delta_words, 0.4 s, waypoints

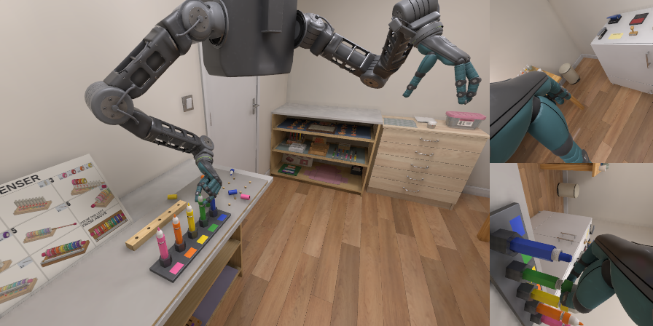R -153 440 628, -40 54 -75, 90 6 -44, 7, tips 16 31 124, 16 61 125, 6 45 63, -10 43 56. L 474 93 573, 0 100 0, -56 0 83, 96, tips 15 12 123, 21 -106 124, 4 -106 125, -13 -107 122. Base. Camera 570, -1 43 90, 100 1 0

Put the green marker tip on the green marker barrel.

R left 1 down 2 away 3 tipaway 0 close 7t500513497i502488496m500500500r500500500 L right 0 B500500500
